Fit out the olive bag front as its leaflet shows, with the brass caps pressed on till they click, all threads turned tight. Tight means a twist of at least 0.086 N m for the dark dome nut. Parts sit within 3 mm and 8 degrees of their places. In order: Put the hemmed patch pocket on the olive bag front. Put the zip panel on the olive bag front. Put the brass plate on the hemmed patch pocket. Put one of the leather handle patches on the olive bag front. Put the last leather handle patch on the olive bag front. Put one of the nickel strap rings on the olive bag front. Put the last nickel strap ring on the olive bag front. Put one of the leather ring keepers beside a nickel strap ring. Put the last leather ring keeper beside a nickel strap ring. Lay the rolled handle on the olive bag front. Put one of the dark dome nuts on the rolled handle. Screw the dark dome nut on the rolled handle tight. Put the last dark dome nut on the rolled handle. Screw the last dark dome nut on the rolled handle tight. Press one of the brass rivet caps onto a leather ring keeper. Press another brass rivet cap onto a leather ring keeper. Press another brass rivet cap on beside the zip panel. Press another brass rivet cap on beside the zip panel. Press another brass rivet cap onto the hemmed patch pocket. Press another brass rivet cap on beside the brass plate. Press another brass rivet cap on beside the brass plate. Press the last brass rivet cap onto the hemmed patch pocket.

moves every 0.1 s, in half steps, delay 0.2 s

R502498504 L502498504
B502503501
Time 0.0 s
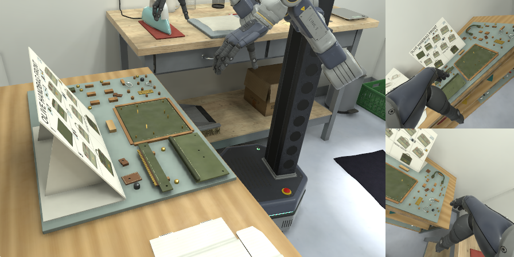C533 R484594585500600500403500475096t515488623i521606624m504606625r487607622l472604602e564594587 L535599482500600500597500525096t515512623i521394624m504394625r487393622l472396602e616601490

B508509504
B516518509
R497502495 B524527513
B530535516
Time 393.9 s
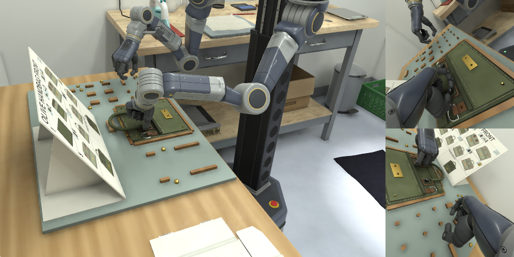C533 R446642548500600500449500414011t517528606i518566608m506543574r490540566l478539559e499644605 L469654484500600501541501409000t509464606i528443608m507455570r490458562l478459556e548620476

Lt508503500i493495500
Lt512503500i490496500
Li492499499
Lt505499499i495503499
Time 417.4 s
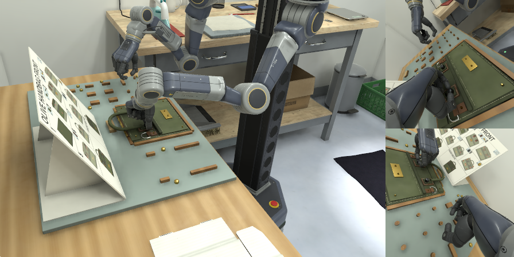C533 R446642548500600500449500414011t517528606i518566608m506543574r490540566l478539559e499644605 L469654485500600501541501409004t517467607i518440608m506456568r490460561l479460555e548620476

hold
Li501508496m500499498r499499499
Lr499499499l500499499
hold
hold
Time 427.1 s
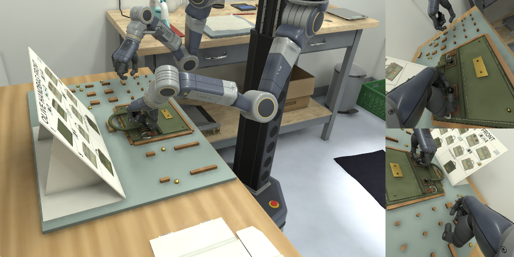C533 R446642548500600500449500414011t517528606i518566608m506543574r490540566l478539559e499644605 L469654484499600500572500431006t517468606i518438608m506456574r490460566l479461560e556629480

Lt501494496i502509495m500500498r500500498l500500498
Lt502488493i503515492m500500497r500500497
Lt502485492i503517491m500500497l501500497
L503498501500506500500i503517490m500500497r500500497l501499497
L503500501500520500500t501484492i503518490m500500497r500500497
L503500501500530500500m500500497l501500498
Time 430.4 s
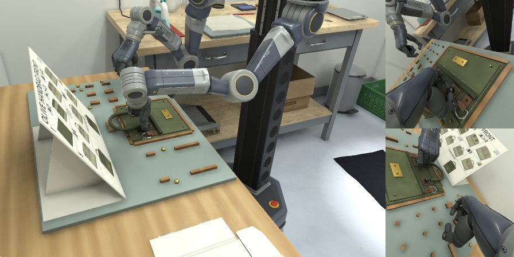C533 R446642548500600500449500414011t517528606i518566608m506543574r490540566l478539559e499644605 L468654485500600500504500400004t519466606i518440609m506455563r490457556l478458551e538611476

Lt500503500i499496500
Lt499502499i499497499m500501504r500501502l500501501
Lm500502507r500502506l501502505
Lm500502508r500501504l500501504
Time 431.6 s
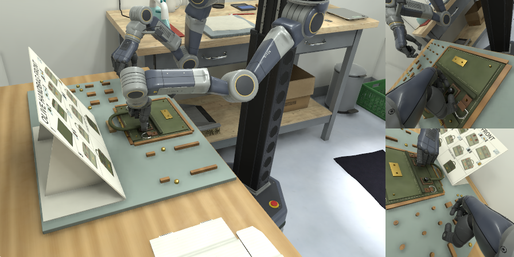C533 R444643548500600500450500414011t517528606i518566608m506543574r490540566l478539559e499644605 L468654484500600500504500400011t518471606i517434608m506456574r491461565l478460557e538611476

R427520552499490503500 L515476493498488501500
R420522555496488502500 L533478485500474500500
R420522555496488502500 L554482473502460499500
R423522553496488502500e457474535 L569488464501446502500
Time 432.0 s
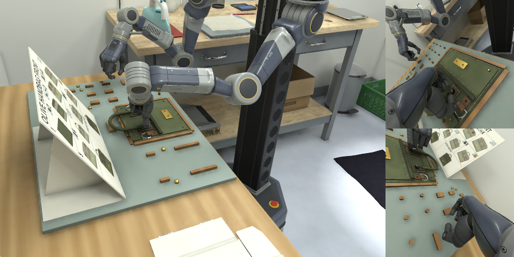C533 R432646556499600499455499411011t517528606i518566608m506543574r490540566l478539559e495643609 L470650484500600499508499400011t518471606i517434608m506456574r491460566l479461559e540613475

R437516545499492503500 L578490459501436502500
R457510531499494503500 L582490458502434499500
R477506517 L582492458502434499500
R490502507 L579492457500434500500
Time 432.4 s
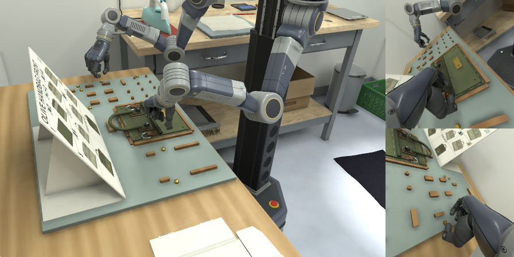C533 R415651567499600497462497407011t517528606i518566608m506543574r490540566l478539559e486637616 L484647476499600499546500411011t518471606i517434608m506456574r491460566l479461559e558627475

L579492457499434498500
L580492458499434498500
R504498500 L582492458500434500500
L581492456500434500500
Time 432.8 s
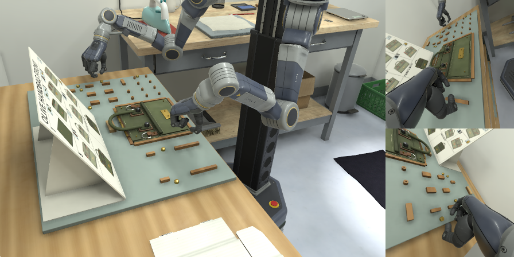C533 R411652569499600496464496407011t517528606i518566608m506543574r490540566l478539559e483636617 L501646467499600500584500446011t518471606i517434608m506456574r491460566l479461559e575638483

L579492457500434500500
L577492458500434500500
L577492458501436497500
L575492461501440497500
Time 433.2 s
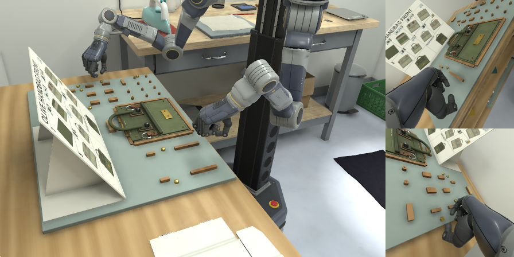C533 R412652569499600497464496407011t517528606i518566608m506543574r490540566l478539559e484636617 L519644457499600500600501495011t518471606i517434608m506456574r491460566l479461559e584644495

L562494467499450498500
L545496477499464498500
L525498486500480500500
L511498495500492500500
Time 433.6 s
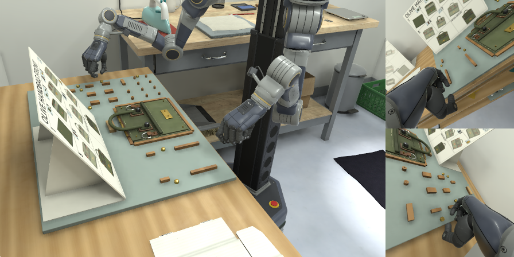C533 R412652569499600497464496407011t517528606i518566608m506543574r490540566l478539559e484636617 L536642448499600500590501543011t518471606i517434608m506456574r491460566l479461559e586646503

hold
hold
hold
R505506497
R508514494
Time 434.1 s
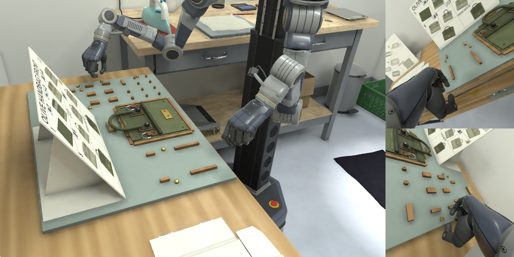C533 R412652569499600497464496407011t517528606i518566608m506543574r490540566l478539559e484636617 L538642447499600500587501549011t518471606i517434608m506456574r491460566l479461559e587646504

R511520495
R509524496500498500500
R505520497
R504514498
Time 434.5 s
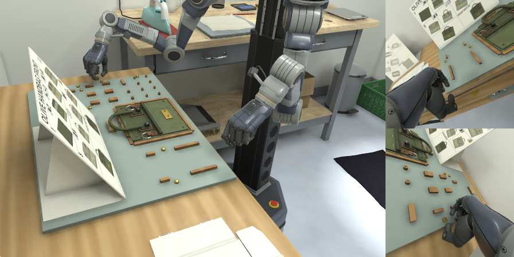C533 R413655568499600497464496407011t517528606i518566608m506543574r490540566l478539559e486638616 L538642447500600500587500549011t518471606i517434608m506456574r491460566l479461559e587646504

hold
R503502501
hold
Rt500499500
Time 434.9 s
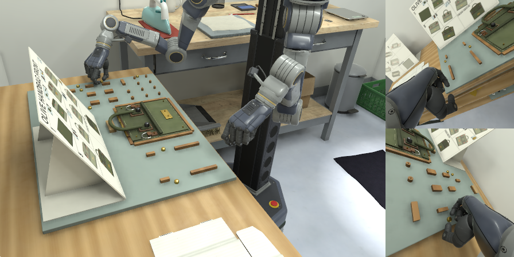C533 R414658568499600497465496406011t517529606i518566608m506543574r490540566l478539559e487639615 L538642447500600500587500549011t518471606i517434608m506456574r491460566l479461559e587646504

Rt500504500i500496500
Ri500495500
hold
Rt500503500i500495500
Ri500495500
Ri500495500
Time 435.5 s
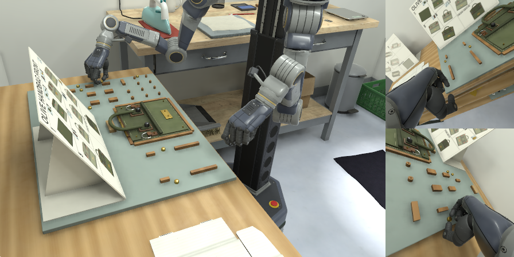C533 R414658568499600497465496406006t517532606i518562608m506543574r490540566l478539559e487639615 L538642447500600500587501549011t518471606i517434608m506456574r491460566l479461559e587646504

Rt500502500i500495500
Rt501501499i501497498
Rt501506496i501493495m500500498r500500498l501500498
Rt502511493i503489492m500500497r500500497
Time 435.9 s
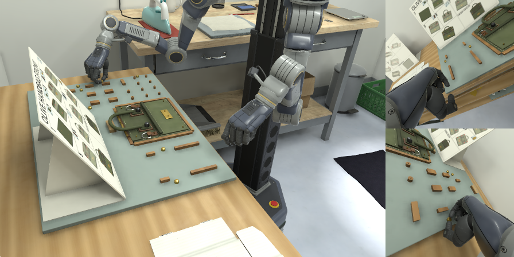C533 R414658568499600496465496406002t517533606i518558608m506543574r490540566l478539559e487639615 L538642447500600500587501549011t518471606i517434608m506456574r491460566l479461559e587646504

Rt501512493m500500497l501501497
Rt502513493i502487493m500500497r500500497
Rm500500497r500500497l501500498
Rm500500497l500500498
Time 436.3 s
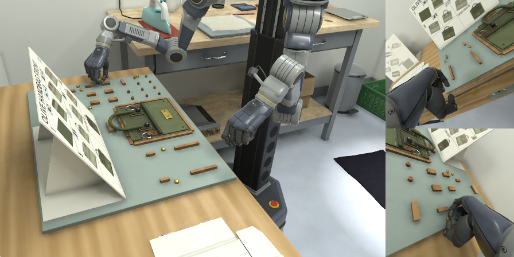C533 R414658568499600497465496406001t518534605i523557607m506543571r490540563l479539557e487639615 L538642447500600500587501549011t518471606i517434608m506456574r491460566l479461559e587646504

Rm500500497r500500497l500500498
hold
R500494500t501513493m500500497r500500497l500501498
R500488500
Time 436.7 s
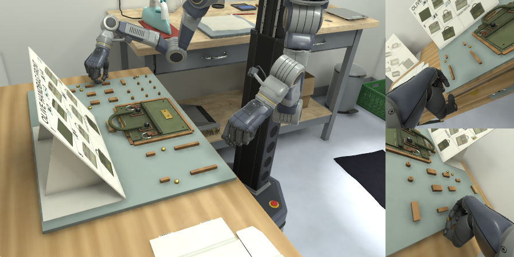C533 R414658568499600497465496406001t518534606i518557608m507543568r490540560l479540555e487639615 L538642447500600500587501549011t518471606i517434608m506456574r491460566l479461559e587646504

R503480501
R505474497m500501498r499501498l500501498
R516474486500494500500
R528480469502484499500
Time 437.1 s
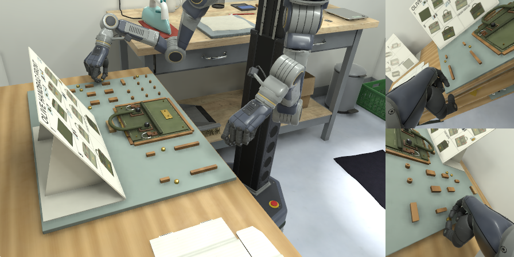C533 R414656568499600497465497406001t518534606i518557608m507543565r491540558l479541553e486638615 L538642447500600500587500549011t518471606i517434608m506456574r491460566l479461559e587646504

R544488447502472499500m500501499r500502499
R559494428502464499500e494500492
R570498419500460500500e492500488
R572498418500458500500
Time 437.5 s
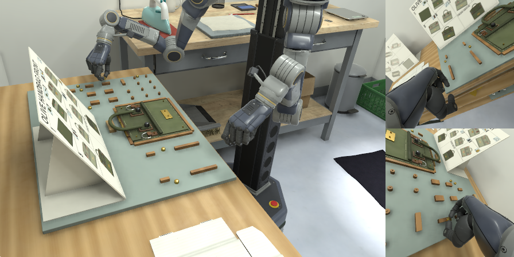C533 R419652561500600497476497403001t518534606i518557608m507545563r490541556l478542551e484637614 L538642447500600500587501549011t518471606i517434608m506456574r491460566l479461559e587646504

R573498415502456499500
R573498415503458501500
R571500416500458500500 L500500500
R572500418500458500500
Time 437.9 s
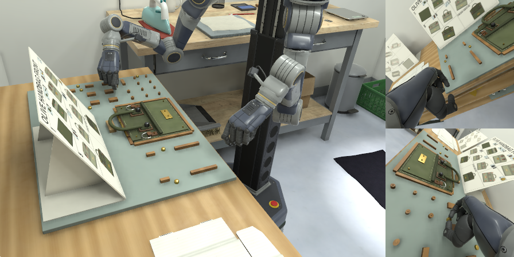C533 R433652545500600498504498400002t518534606i518557608m507545563r490543556l478542551e482637610 L538642447500600500587500549011t518471606i517434608m506456574r491460566l479461559e587646504

R567500425500460500500e462484471
R557502434500466500500
R541504455500478500500
R524504476500488500500
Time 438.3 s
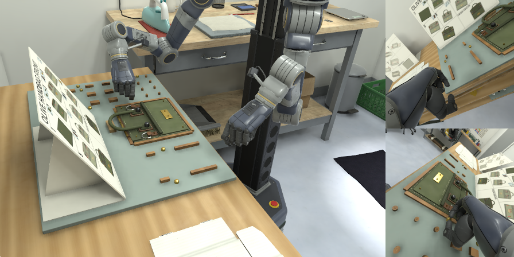C533 R451652525500600500540500408002t518534606i518557608m507545563r490543556l478542551e475635604 L538642447500600500587500549011t518471606i517434608m506456574r491460566l479461559e587646504

R509502491
hold
R501498502497500499500
hold
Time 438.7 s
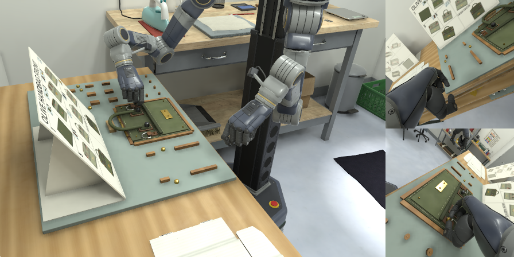C533 R457653518500600501550501413002t518534606i518557608m507545563r490543556l478542551e472634600 L538642447500600500587501549011t518471606i517434608m506456574r491460566l479461559e587646504

hold
R502500499
R502502499
R502504499
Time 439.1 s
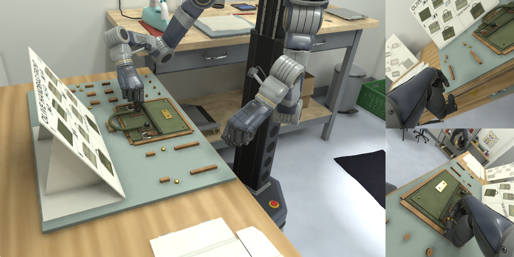C533 R457653518500600500550500413002t518534606i518557608m507545563r490543556l478542551e472634600 L538642447500600500587501549011t518471606i517434608m506456574r491460566l479461559e587646504

R502506499
R502508499
R501510502
R501510502
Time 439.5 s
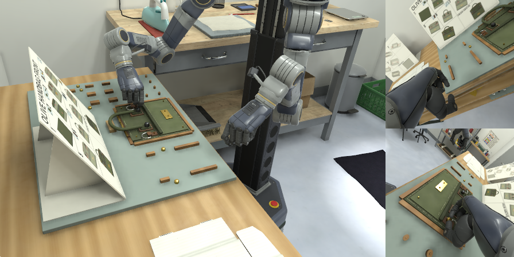C533 R457654517500600500550500413002t518534606i518557608m507545563r490543556l478542551e472634600 L538642447500600500587501549011t518471606i517434608m506456574r491460566l479461559e587646504

R501510502501500502500
R503510501
R503512501
R501514502
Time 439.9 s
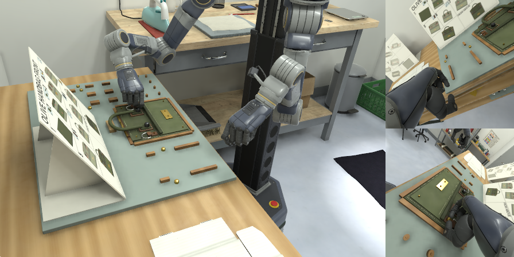C533 R457656517500600500550500413002t518534606i518557608m507545563r490543556l478542551e473634600 L538642447499600500587501549011t518471606i517434608m506456574r491460566l479461559e587646504

R500500500500500500500
hold
hold
R501500502
